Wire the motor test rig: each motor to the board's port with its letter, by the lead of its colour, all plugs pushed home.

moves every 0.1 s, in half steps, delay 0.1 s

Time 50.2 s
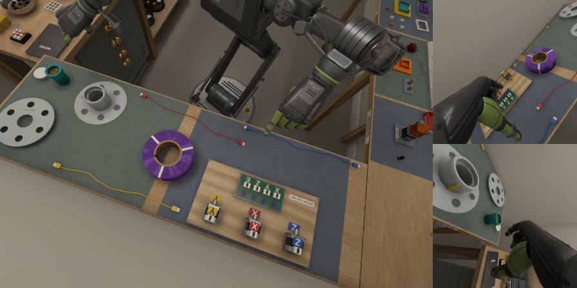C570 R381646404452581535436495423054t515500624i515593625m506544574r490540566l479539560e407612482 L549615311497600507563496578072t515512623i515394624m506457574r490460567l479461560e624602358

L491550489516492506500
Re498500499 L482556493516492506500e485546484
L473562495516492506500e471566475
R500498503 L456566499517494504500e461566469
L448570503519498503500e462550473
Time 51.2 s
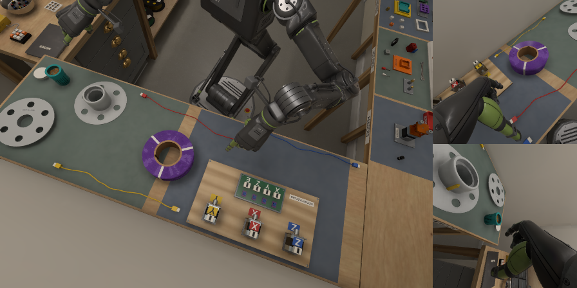C570 R381646404452581535436495423054t515500624i515593625m506544574r490540566l479539560e407612482 L525648313492593537558474577072t515512623i515394624m506457574r490460567l479461560e608626347

L395538540503512490500e415514467
L397530544498512487500e409502468
L399524548492514485500e407490471
L403516549487514484500e406480475
L407510547483514483500e405470479
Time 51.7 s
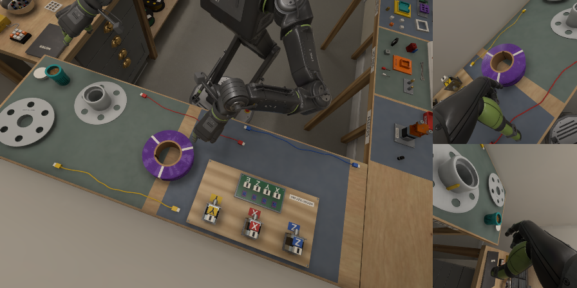C570 R381646405452581535436495423054t515500624i515593625m506544574r490540566l479539560e407612482 L498657323508593536563468570072t515512623i515394624m506457574r490460567l479461560e585629338

L416506544479512482500e408462485
L425500541475512484500e411450490
L435498534472512484500e416448497
L444492526469510484500e422444502
L453488518466508484500e428444507
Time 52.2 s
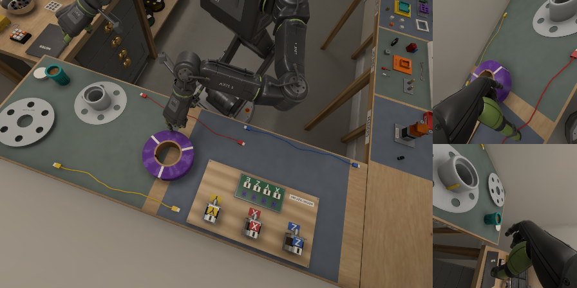C570 R381646405452581535436495423054t515500624i515593625m506544574r490540566l479539560e407612482 L478658333526596513567473570072t515512623i515394624m506457574r490460567l479461560e560617335

Re500498500 L461484512464506487500e434442512
L466478506464506490500e439442516
L472478499465504491500e448444518
L478476495468504491500e458450519
L484472491470502493500e458452522
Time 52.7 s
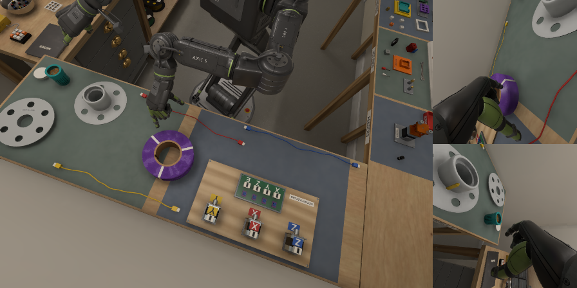C570 R381646405452581535436495423054t515500624i515593625m506544574r490540566l479539560e407612482 L469654333535592483568487572072t515512623i515394624m506457574r490460567l479461560e543602338

L488474490471502494500e468460520
L489476491474502496500e473462519
L494478492479502497500e479472516
L495480493484500497500e484480513
L500486494490500499500e488490508
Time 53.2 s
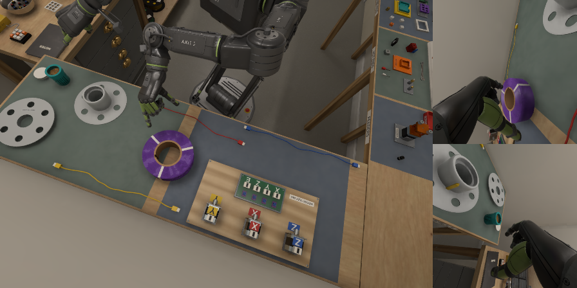C570 R381646405452581535436495423054t515500624i515593625m506544574r490540566l479539560e407612482 L465647330539582459569503572072t515512623i515394624m506457574r490460567l479461560e535591343

L500492497494500500500e493492505
hold
hold
hold
hold
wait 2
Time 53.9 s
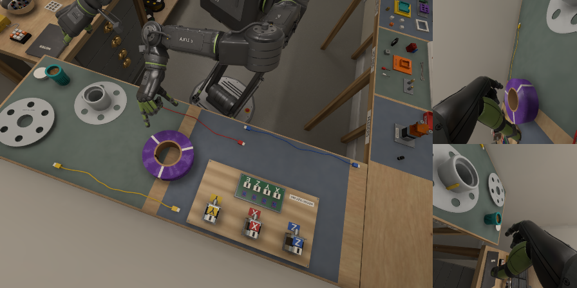C570 R381646405452581535436495423054t515500624i515593625m506544574r490540566l479539560e407612482 L464646329540581456569505572072t515512623i515394624m506457574r490460567l479461560e534589344

L504496501
L507496501
hold
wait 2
B501500501
B507498510
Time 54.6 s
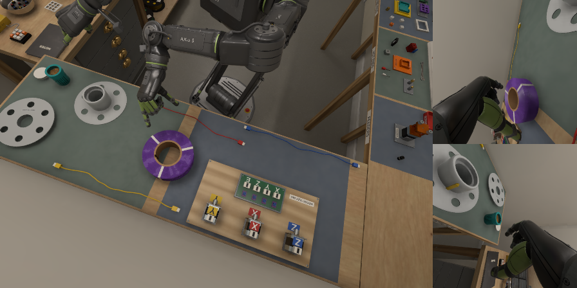C570 R381646405452581535436495423054t515500624i515593625m506544574r490540566l479539560e407612482 L465646329540581456569505572072t515512623i515394624m506457574r490460567l479461560e534589344

B518494525
B530490542
B539488556
B546486565
B550486569
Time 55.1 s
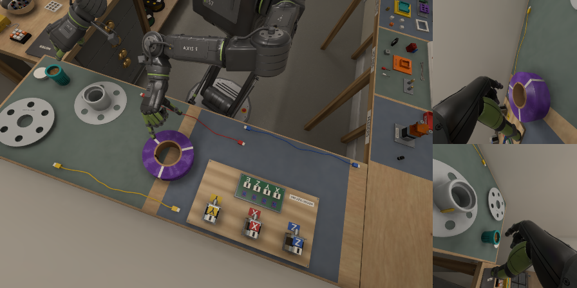C570 R379645387449581530443495418054t515500624i515593625m506544574r490540566l479539560e395612462 L469645319543581460562505578072t515512623i515394624m506457574r490460567l479461560e537589339

B550486569
B545487564
B538489554
B528492541
B517495525
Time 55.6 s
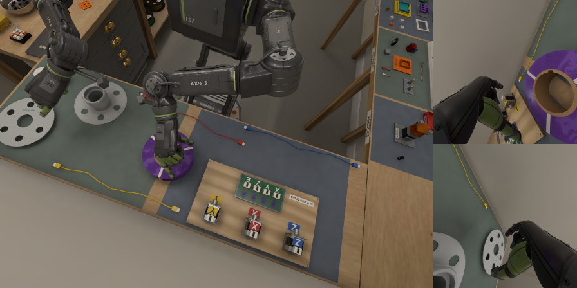C570 R379646331443581516467496406054t515500624i515593625m506544574r490540566l479539560e377612413 L484647289553581473540505592072t515512623i515394624m506457574r490460567l479461560e545589328

hold
hold
hold
hold
hold
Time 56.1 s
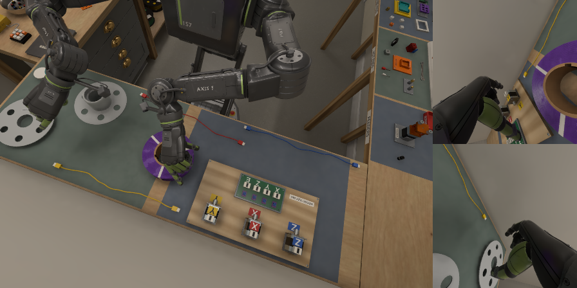C570 R381645323443581513471495405054t515500624i515593625m506544574r490540566l479539560e375612405 L488646286553581475536505593072t515512623i515394624m506457574r490460567l479461560e547588326

hold
hold
hold
hold
hold
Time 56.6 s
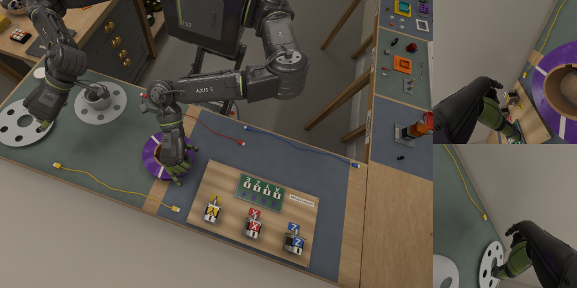C570 R381646323443581514471495404054t515500624i515593625m506544574r490540566l479539560e375612404 L488646285554581475536505593072t515512623i515394624m506457574r490460567l479461560e546589326

R498500487 L498502487t500492502i500507502
R492504469 L492506469t500488502i500511502
R486510446 L487510447t500488501i500513501
R480512431 L480510431t500490500i500511500
R480512425 L478512424t500491499i500510499
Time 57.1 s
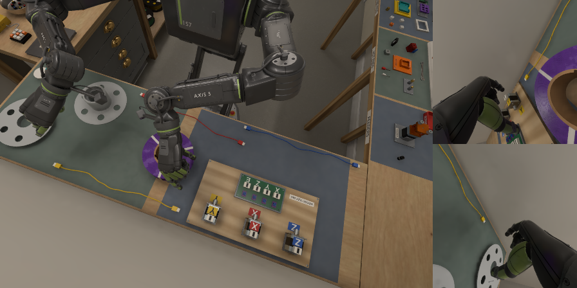C570 R379647316443581514471495405054t515500624i515593625m506544574r490540566l479539560e377612400 L486647279554581475536505593055t515501625i515406626m506457574r490460567l479461560e544591326

R480512425 L478512427t500490500i500511500e456522502
R484508442 L484508445t500489500i500511500
R490504463 L490502463t500491500i500505500
R496500483 L497500482t500498500i500504500
L501498496t500498500
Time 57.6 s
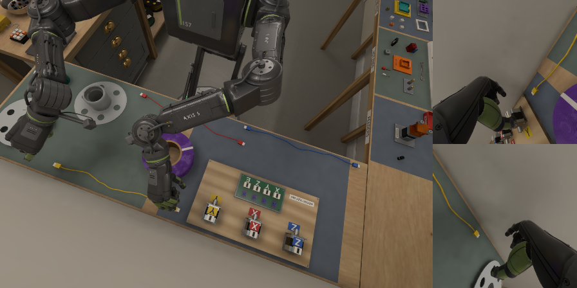C570 R374651300443581514471496405054t515500624i515593625m506544574r490540566l479539560e384614389 L481651263554581476535504593033t515487625i515422625m506457574r490460567l479461560e534596326

Li500504500r500500499
Lt500485497i501515497m500500498r500500497l500500498
Lt500495499i500505499m500500499r500500499l500500499
Lt500502500i500495500m500500501r500500501l500500501
R504496501
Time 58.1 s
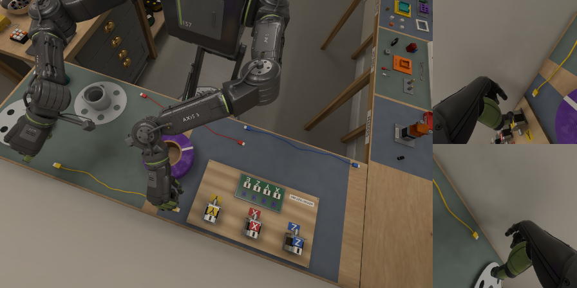C570 R373651299443581513471495404054t515500624i515593625m506544574r490540566l479539560e385614389 L480651262554581475536505593017t515477623i516433624m506457573r490460565l479461558e534597326

R506496500 Li499494501
hold
hold
hold
Rt500512500i500487500 Lt500497500i500502500
Lt500493499i501507499m500500498r500500498l500500499
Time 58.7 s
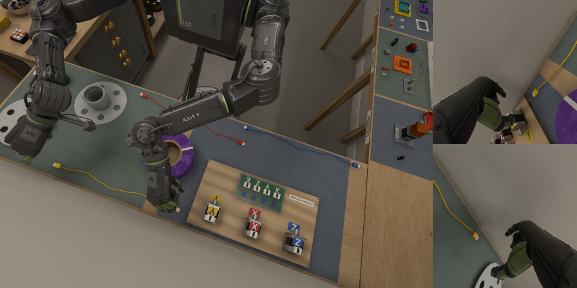C570 R374651298443581513471495404054t515500624i515593625m506544574r490540566l479539560e385614388 L480651262554581475536505593027t515482624i515423625m506457574r490460566l479461560e534597326

Rt500512500i500488500 Lt500498500i500502500m500499500r500500499
Rt500504500 Lt500494499i500507499m500500499r500500499
Rt500503500 Lt500499500i500502500m500500501r500500501
Rt500503500 Lt501494499i501507499m500500499r500499499l501500499
Rt499500500i500498500 Lt500503501i500498501m500500501r500500501l501500501
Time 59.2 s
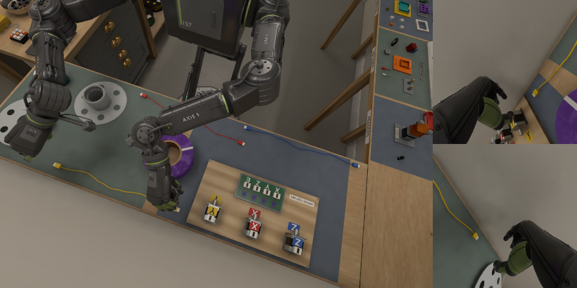C570 R374651298443581513471495404033t515513624i515578625m506544574r490540566l479539560e385614388 L480651262554581475536505593018t515476623i515430625m506457573r490460565l478461559e534597326

Rt500505499i500493499m500500499r500500499l500500499
Rt500503500i500497500m501500500l501500500 Lr500500501l500500501
Rt500501500i499503500m500500501r499500500
R503506500502500501500m500500501r500500501l500500501 L500508500500498500500
R504524493503500505500i500503500 L495524496500496497500
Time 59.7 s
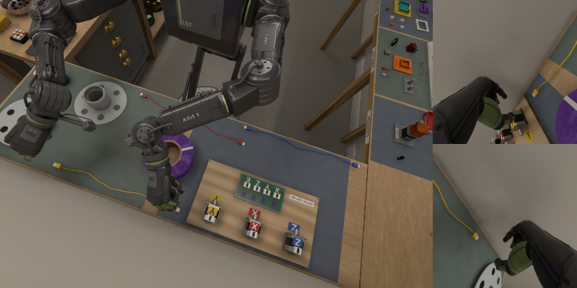C570 R374651298443581513471495404027t515517624i515575625m507543574r490540566l479539559e385614388 L480651262554581475536505593021t515478624i515428626m506457574r490460566l479461560e534597326

R506552484506502508500 L488550490501494493500
R508580475510502513500e540528463 L480578483502490488500
R506588474510502513500 L477586483502490488500
R506578481508502512500 L482576487501492490500
R505556491504502508500 L492556494500494494500e439570532
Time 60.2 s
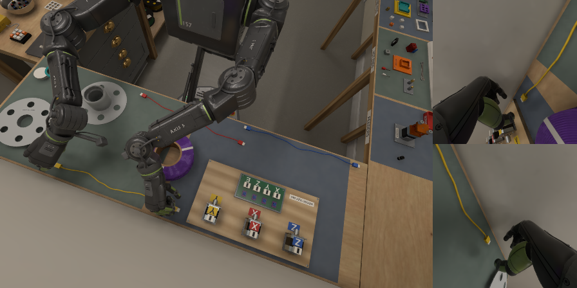C570 R374666294436575520470499405030t515516624i515578625m506544575r490540567l479539560e392620381 L476666258561577481529501596021t515479624i515428626m506457574r490460566l479461560e519609330

R504540495 L500542497e466556521
R502530494502500501500 L503534497i500495500e483538514
R501518496i500502500 L504520495i500495500e488522508
R500510497i500504500 L503510497i500494500e492514506
Ri500505500 Li499493500
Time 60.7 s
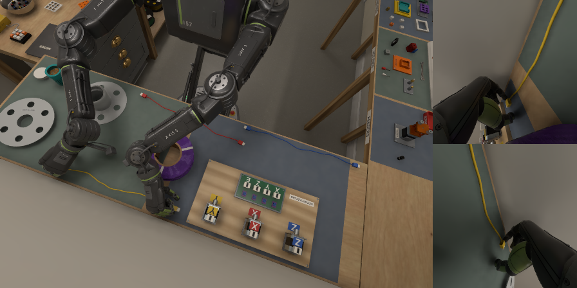C570 R375676293434572521469499405028t514516624i515575625m506544575r490540567l479539560e397625379 L475677258563576482527501596019t515479624i515432625m506457574r490460566l479461560e511621335

Rt502500500 Li499492500
R500506497i501506500 Lt501500500i499492500
Rt503500500 L502504494i500491500
Rt504500501i501507501 Li500491500
Rt504499501 Lt502500500i500490500
R500504494501500498500t502505500i500496500 L502502491500500500500i500490501
R499502489497496500500 L502502491497502500500t503499501
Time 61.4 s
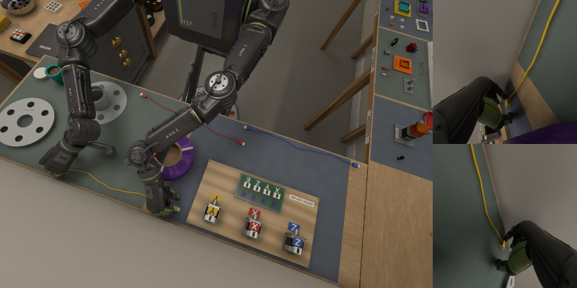C570 R375676293433572521469499405029t513516624i515577626m506544575r490540567l479539560e398625378 L475677258563576481527501596019t514478624i515431625m506457574r490460566l479461560e511622335

R498500487496494502500 L501500490497504500500i500490501
R499500492496494502500i500498500 L502500491497506500500e518506491
R500500494497496500500t503509499i501494499m500500498r500500498l500500498 L501500493496504502500t505499500
R501500496497498500500t503515498i501489497m500500497r500500497l501500497 Li500490500
Rt503502500i500504500m500500501r500501500l501500500 Lt506498500
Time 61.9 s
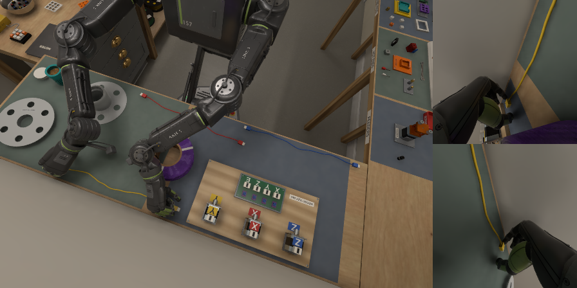C570 R374676291432572516473496404020t512520624i515567625m506543574r490540566l478539560e396625379 L475677258562575477530504595020t512478625i515430626m506457574r490460566l479461560e516622333

Rt502497501m500500502r500500501 L500500494t507498500
Rt503494502i499509502 Li499490499
R500500497t502501501i499499501l500500501 Lt504494500i499503500
Rt502503501 Lt503494500i499504500
Rt502505500i500495500 Li500504500
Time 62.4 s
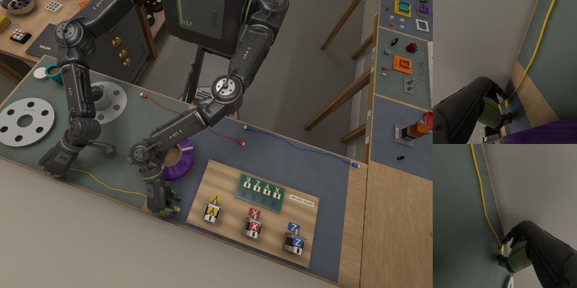C570 R374676291432571515473495404014t513526624i515567625m506543575r490540566l479539559e396626379 L475677258562575477530505595019t512478624i515431625m506457574r490460566l479461560e516622332

Rt503506500i501495500 Lt503494500i500505500
Rt503506500i501495500 Lt503494500i500504500
Rt503505500i501494500 Lt503494500i500505500
Rt503506500i501493500 Lt503494500i500505500
R500500503t502506500i501492499 Lt503493500i501505500
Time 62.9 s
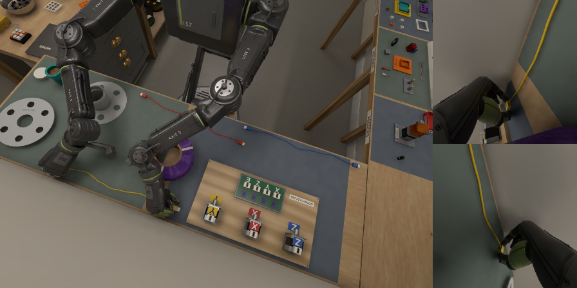C570 R374676290432571515473495404007t513531625i515562626m506543574r490540566l479539560e396625379 L475677257562575477530505595010t512472625i515438625m506457574r490460566l479461560e515622333

Rt502501500i501492499 Lt503494500i501506500
Rt502506498i501491497m500501500l500500499 Lt503498499i501505499
Rt503512496i502486495m500500497r500500497l500500498 Lt503493498i501508497m500500499r500500499l500500499
Rt503516494i503483493l501500497 Lt503488496i502513495m500500497r500500497l500500497
Rt503516495i503484494m500500497r500500497 Lt503483495i502515494l501500497
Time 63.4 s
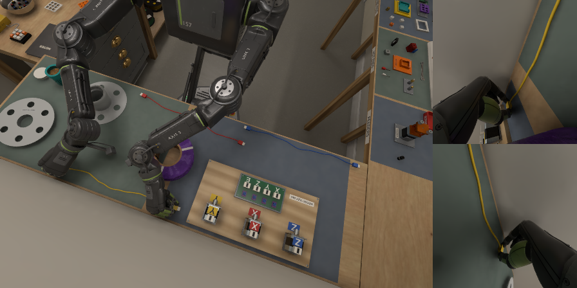C570 R374676290432571515473495404003t513533625i516558626m506543574r490540566l479539559e396625380 L475677257562575476530505595004t513468625i516441626m506457574r490460566l479461560e515622333

Rm500500497r500500497l501501497 Lm500500497r500500497
Rm500500497r500500497 Lm500500497r500500497l501499498
Rm500500497r500500497l500500498 Lt503485495m500500497r500500497l500500498
Rm500500497r500500497l500500498
Lm500500497r500500497l500500498
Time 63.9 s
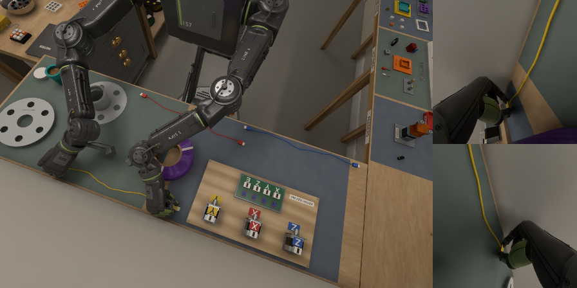C570 R374676290432571515473495404002t513534624i516558626m507543568r491540560l479540555e396625380 L475677257562575476530505595003t513467624i516443626m506456569r490460561l479460555e515622333

Rm500500497r499501498l500501498
hold
Li503515495m500500497r500499498l500499498
Rm500501498r500501499l500501499
hold
Li502515494m500499498r499499499l500499499
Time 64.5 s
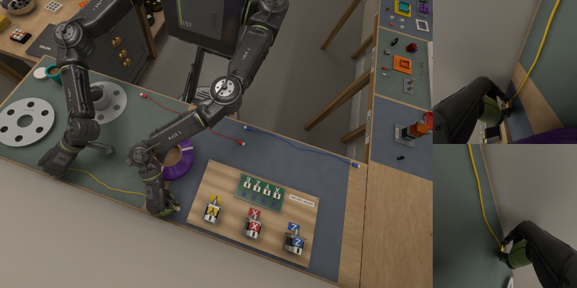C570 R374676290432571515473495404003t513534624i516558626m507544563r490541557l478541552e396625380 L475677257562575476530505595003t513467624i517443626m506456564r490459557l478459552e516622333

Rr500501499
R503496503t504522492i504477490r500502499 L502496504t504478492i503522490r500498499
R502488504t505527489i505473487 L503488503t505473490i505526488
R503474503500500497500i505472487 L502476504t505473489i503526487
R506456505498500496500t504521493i504480492 L502460507500500506500i501526487
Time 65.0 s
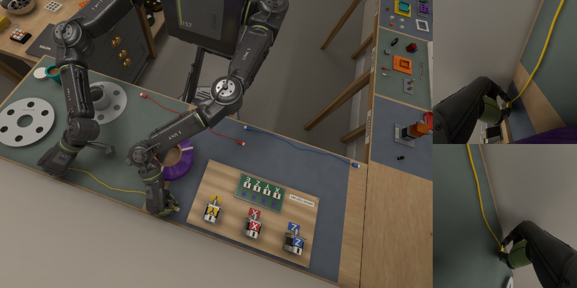C570 R374675291432572515473496404002t513534624i516557626m507545563r490543556l478541551e395625380 L475676257562575477530505595002t511466624i519443626m506455563r490457556l478458551e516621332

R513444509495500488500t503513496i502487495l500501499 L504444514502500513500t508481494i502519492
R523436517493500478500 L507438522507500522500t508488497i501512496r499499499
R530434520491502471500t505513496i498486495e472472524 L508436528511500530500t508487496i500514495
R533432523489502467500t505515496i501485495e472472524 L510434532510500535500
R535436524490502465500t504518494i502482493e472476526 L507438535511500536500t504483495i501518493e569486487
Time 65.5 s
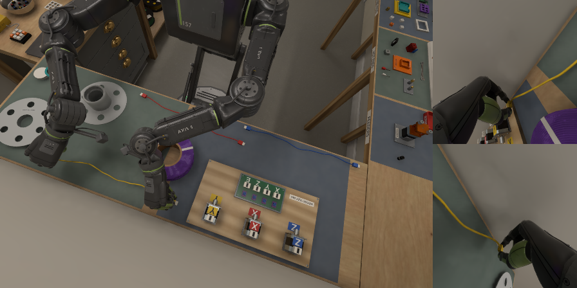C570 R379661294446584511472494404003t514534624i517558626m507545563r490543556l478542550e389619384 L475662262547586481529505595003t515467624i518442626m506455563r490457556l478458551e528614327

R535444527490500465500t503515495i502485494e474480528 L507444538513500534500t503481493i502520491
R538452532490500465500t503514496i503486495m500501500e474488530 L511454543513500534500t503478492i503522490
R542464541489502464500t503517494i503484494 L513466550511500536500t503475490i505524489
R545474546489502464500t503519493i502481492 L513478556513500534500t503472489i505526488
R545478549490502465500t504522492i503478491 L513480559513502534500
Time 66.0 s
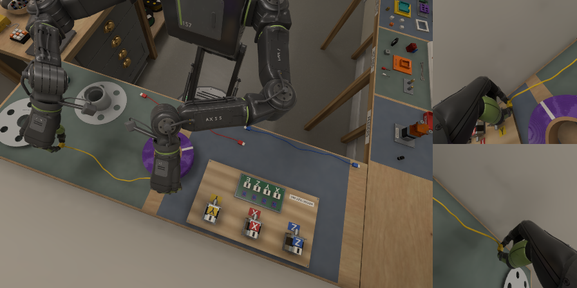C570 R391649302476597502469494405003t514534624i516558626m507545563r490543556l478542550e381615393 L476650273516598490528505596003t515467624i516443626m506455563r490457556l478458551e547612324

R546480547490500465500t504524491i505476490 L513482559513502534500t504473489
R546480547490500465500t504527489i505474488 L515482557513500534500i505526487
R546482547490502465500t504528488i505472487 L515484557513500534500
R545482546490502465500 L515482557511500536500e564518515
R546482547490500463500t504524490i504475489 L513482559511502536500
